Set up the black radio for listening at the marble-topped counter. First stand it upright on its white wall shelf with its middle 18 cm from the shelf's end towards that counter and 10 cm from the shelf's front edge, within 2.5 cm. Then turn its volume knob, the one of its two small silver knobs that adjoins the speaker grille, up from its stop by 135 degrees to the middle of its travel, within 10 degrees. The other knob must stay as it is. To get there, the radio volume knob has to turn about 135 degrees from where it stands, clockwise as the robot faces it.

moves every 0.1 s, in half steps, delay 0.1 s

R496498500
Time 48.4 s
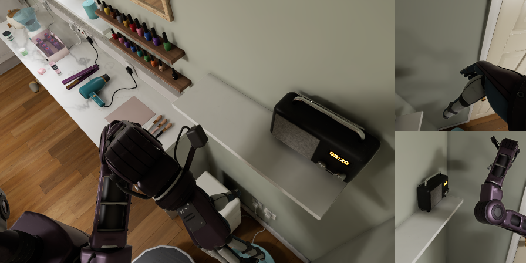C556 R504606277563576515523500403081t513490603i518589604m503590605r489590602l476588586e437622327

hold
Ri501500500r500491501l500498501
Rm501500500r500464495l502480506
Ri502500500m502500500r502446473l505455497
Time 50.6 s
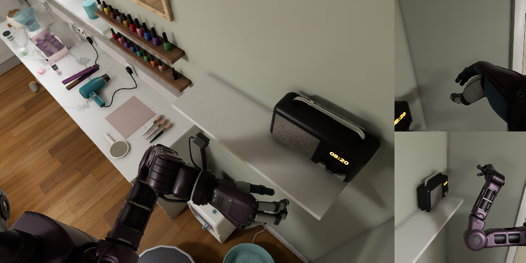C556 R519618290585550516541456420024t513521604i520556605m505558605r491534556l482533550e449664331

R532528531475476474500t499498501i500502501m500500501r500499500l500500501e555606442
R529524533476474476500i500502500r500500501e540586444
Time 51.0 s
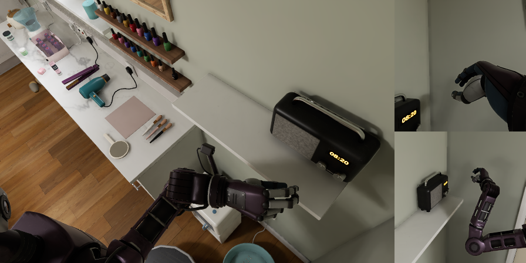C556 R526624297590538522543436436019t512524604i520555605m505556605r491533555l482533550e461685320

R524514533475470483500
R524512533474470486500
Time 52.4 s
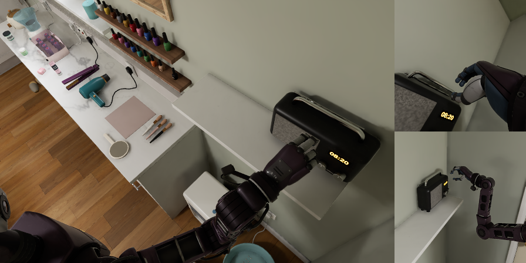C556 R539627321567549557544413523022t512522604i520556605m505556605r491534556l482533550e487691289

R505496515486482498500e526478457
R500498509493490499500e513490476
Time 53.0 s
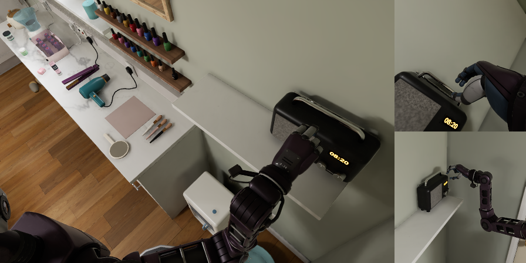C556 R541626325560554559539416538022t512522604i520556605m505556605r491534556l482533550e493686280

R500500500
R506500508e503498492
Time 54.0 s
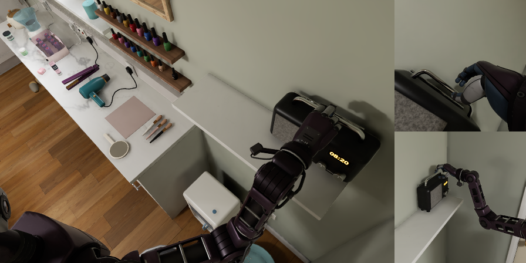C556 R555629340560554559539416538022t512522604i520556605m505556605r491534556l482533550e493682283

R514514516t500505500i500496500m500495500
R506508508
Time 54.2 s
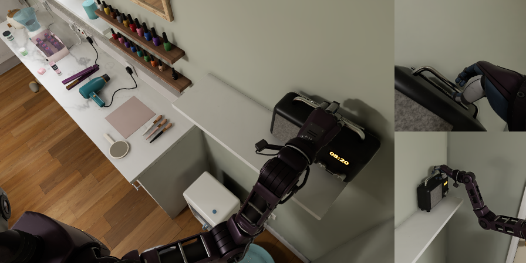C556 R557631342560554559539416538022t512522604i520556605m505556605r491534556l482533550e493682284

R500504504t500505500i500496500m500494500
Rt500504500i500496500m500494500
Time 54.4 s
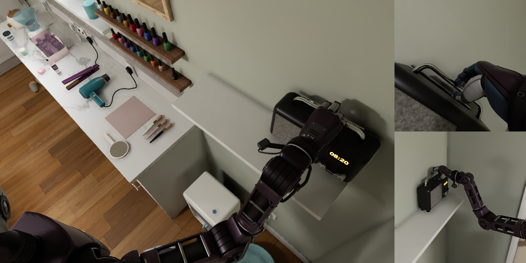C556 R559632343560554559539416538014t512526604i520553605m505552606r491534556l482533550e493682284

Rt500504500i500496500m500494500
Rt500504500i500496500m500494499
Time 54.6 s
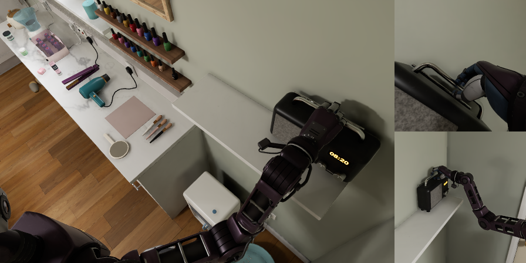C556 R559632343560554559539416538011t512527604i520552605m505550606r491534556l482533550e493682284

Rt500504500i500496500m500500499
Rt500505500m500500499
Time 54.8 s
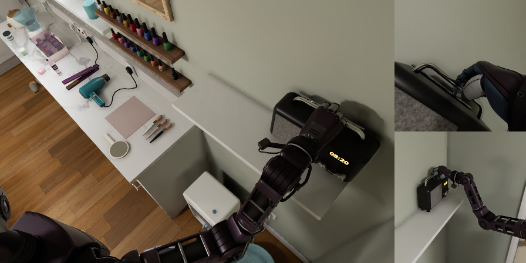C556 R559632343560554559539416538006t512530605i520549605m505548606r491534556l482533550e493682284

Rt501506498i500497499m500495498l501500499
Rt502517493i498492497m499488495r500500498l501500498
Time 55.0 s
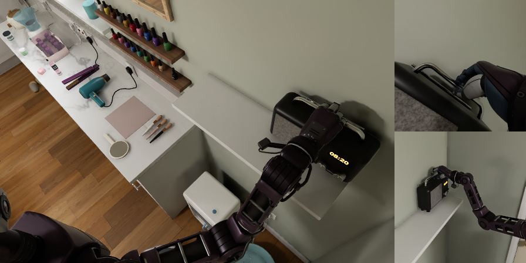C556 R559632343560554559539416538005t512531605i520549606m505549606r491534556l482533550e493682284

Rt504527485i497486493m499483491
R495496498t504528484i497485493m498483490r500500497l500500498
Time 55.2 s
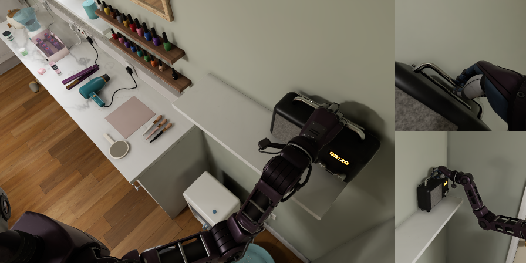C556 R559632343560554559539416538003t513533604i520548605m505547606r491534555l482533550e493682284

R491488495t504527485i498485493m499484491l500500498
R487478491i498487494m500486492r500500498
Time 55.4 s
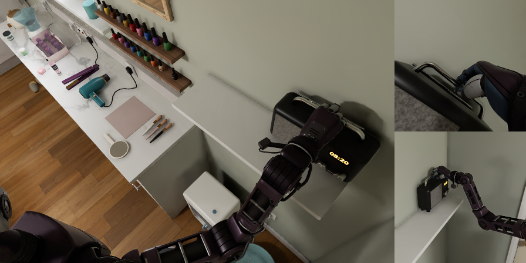C556 R559633344560554559539416538000t513535603i519546604m505544604r492534553l482533548e493682284

R474464492m498487493r500500498l501500498
R457452498t503529484i494491496m499490494r500500498
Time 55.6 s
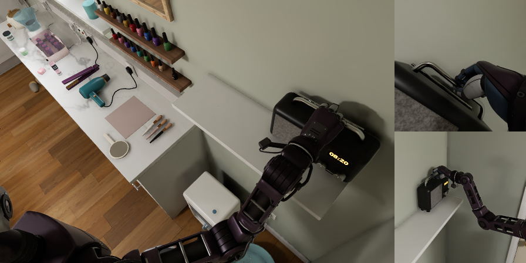C556 R559632343560555559539416538000t513532604i522543603m505542604r492533552l482533547e493681285

R432452516i496491496m499489493r500500498l500500498
R410462539
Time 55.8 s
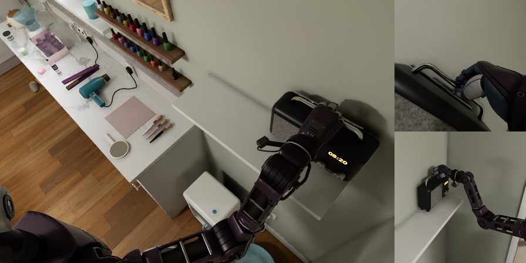C556 R557629344560555559539416538000t513531604i520543603m505542604r492533551l483533546e493681285

R398478560i498490495r500500498l500500498
R396486570500500500500
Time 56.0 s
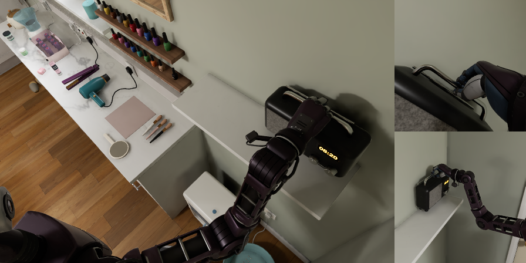C556 R550627347560554559539416538000t512531604i518543604m504541604r492533550l482533545e492681289

R399494571
R400494569
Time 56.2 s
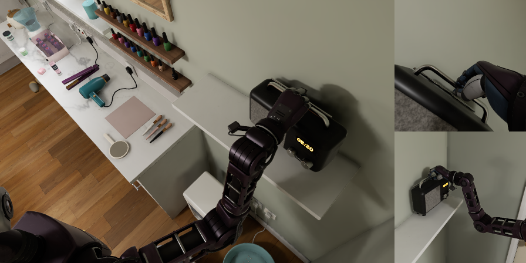C556 R538626356560554559539416538000t513531604i517544604m504540603r492533549l482533544e486682298

R401494568i499489494r500501499l500501499
R400492566
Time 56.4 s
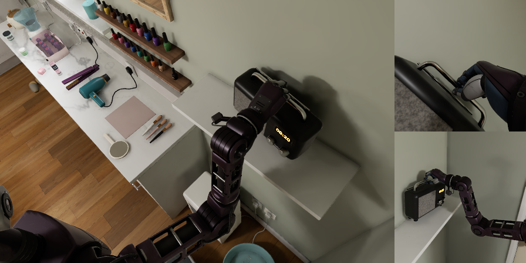C556 R531627362560554559539416538000t513531604i517544604m504540603r492533549l482533544e484683301

R400492564
R400492564498500501500
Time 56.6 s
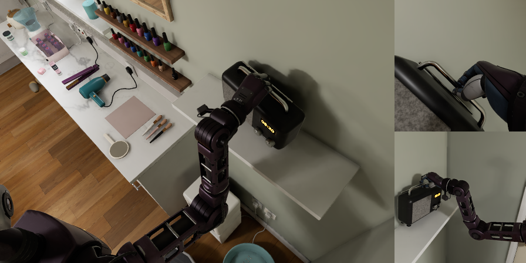C556 R522627369560554559539416538000t513531604i515543603m504540603r492534548l482534543e479683306

R409492560t503531484i502488495m500492495r500501499l500501500
R421492552
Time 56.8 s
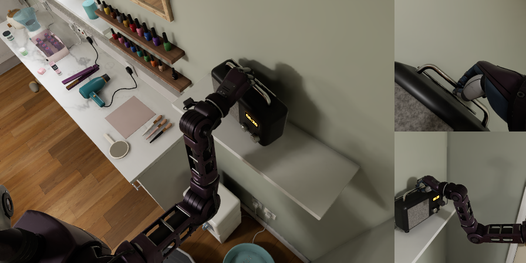C556 R511627378560555558540417538000t513531604i515543603m504540603r492534548l482534543e471682314

R440492537
R457494522i498489494r499501500
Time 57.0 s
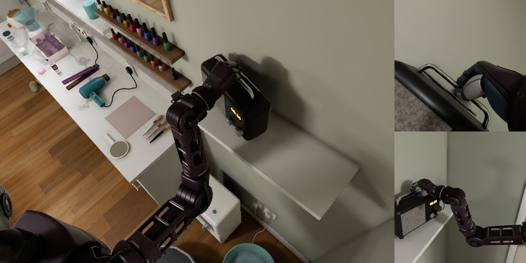C556 R504627383560555558540417538000t514531604i520544604m504539603r492535547l482535543e468682317

R477492506
Rt501531483i497491495
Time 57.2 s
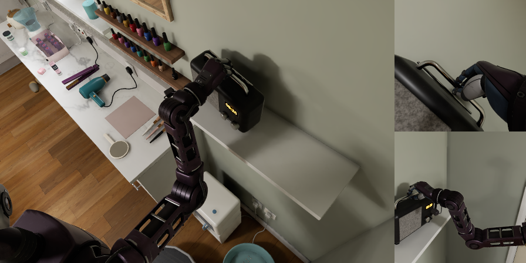C556 R501628386560555558540417538000t514531604i520543604m503540604r492535547l482535543e467682318

R492488493
Rt503531484m501490493
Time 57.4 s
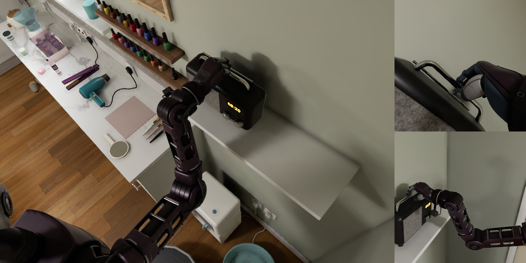C556 R501628386560555558540417538000t512531604i518542603m503541604r491536547l482535543e466682318

hold
hold
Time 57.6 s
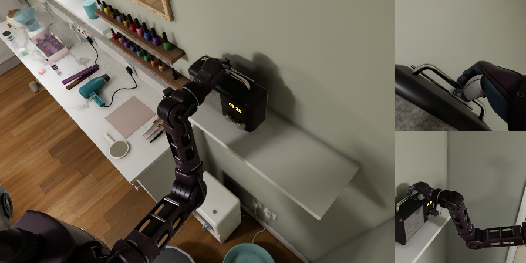C556 R501628385560555558540417538000t511531604i517543603m503541604r491536547l482535543e466682318

hold
R489490494
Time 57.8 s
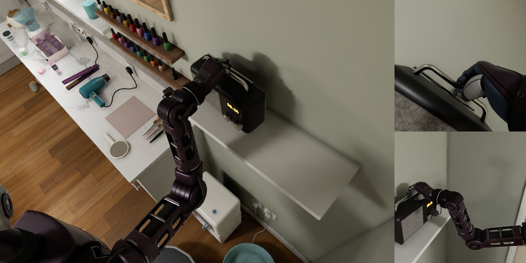C556 R501628386560555558540417538000t512531604i517543603m504540603r491536547l482535543e466682318

R486488493
R485488491
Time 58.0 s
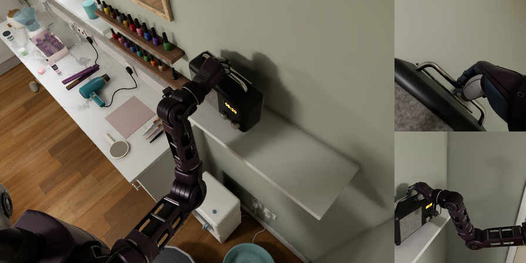C556 R500628386560555558540417538000t512531604i517543603m504540603r491536547l482535543e466682319

hold
hold
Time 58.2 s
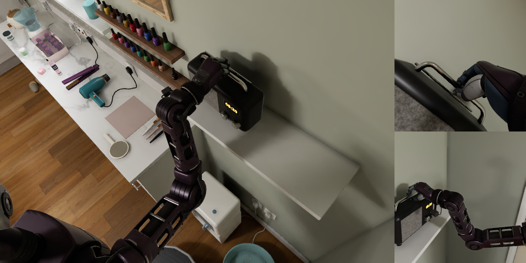C556 R500627386560555558540417538000t512531604i517543603m504540603r491536547l482535543e466682319

hold
hold
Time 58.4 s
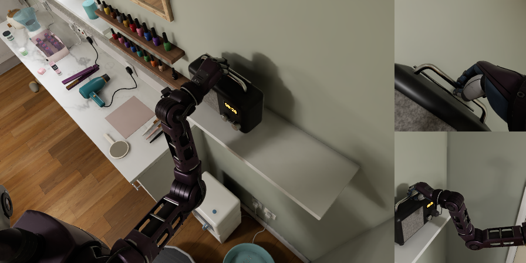C556 R499627386560555558540417538000t512531604i517543603m504540603r491536547l482535543e466682319

R492496497499498503500
R494504496499496503500t502531484i500490495m500492495
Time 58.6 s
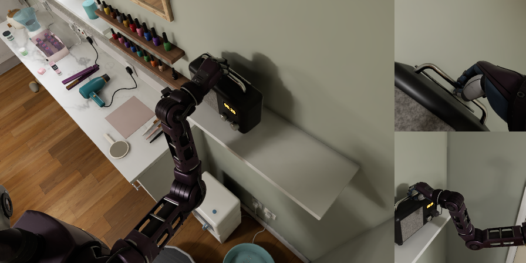C556 R500627386560555558540417538000t512531604i517543603m504540603r491536547l482535543e466682319

R496510495498494505500
R497510495498494505500
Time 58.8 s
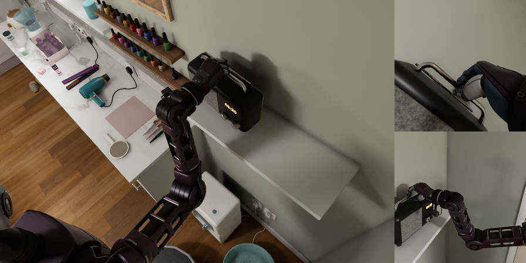C556 R500629386558556559540417540000t512531604i519543603m505541604r491536547l482535543e466683318

R498504496i497493497m499491494
R499500498i497495498m498490493
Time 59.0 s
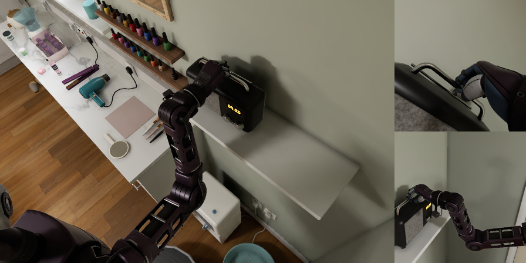C556 R500631386556558560541418541000t512531604i521542603m506541604r491536547l482535543e466684318

hold
Ri498493497m500488492
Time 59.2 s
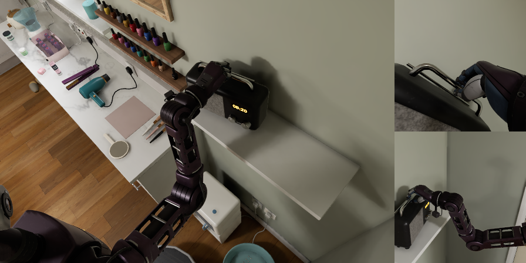C556 R501632386555558560541419541000t510531604i519542603m504542604r491536547l482535543e466684317

hold
hold
R494498496t502516494i499496498m500494496
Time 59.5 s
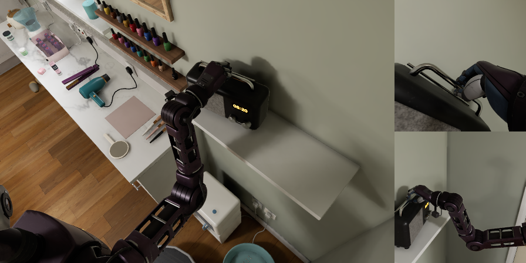C556 R501632387555558560541419541000t510531604i519542603m504542604r491536547l482535543e466684317

Rt501500500i501500500m501500500
R494500496500500500500t500498500i501502500m500502500
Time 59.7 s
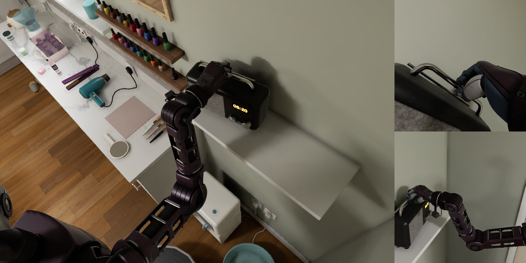C556 R501632387555558560541418541000t510531604i519543603m505543605r491536547l482535543e466684317

Rt500496500i500504500m500504500
Rt500492500i500511501m500513500r500500501l500500501
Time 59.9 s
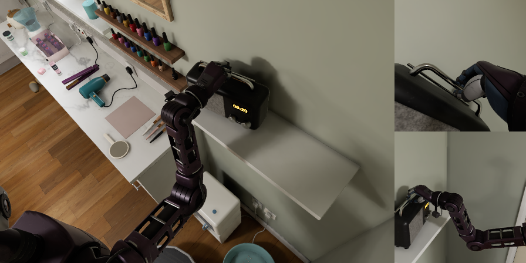C556 R501632386555557560541418540004t510528604i519545604m505545605r491536547l482535543e466684317

R496500500t501492500i500514501m500514499r500499504l500500503
Rt502495500i500514501m500512499r500499503l500499503
